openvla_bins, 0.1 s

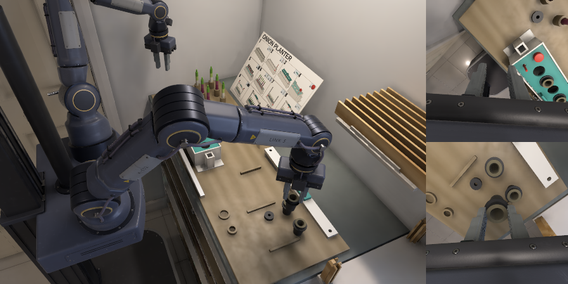R 218 146 853, 0 73 69, 96 19 -20, 31. L -199 -301 1249, -1 73 69, 91 28 -29, 32. Base. Camera 854, 0 -73 -69

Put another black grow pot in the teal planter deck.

116 118 138 128 124 124 0 128 128 128 128 128 128 73 128 128 128
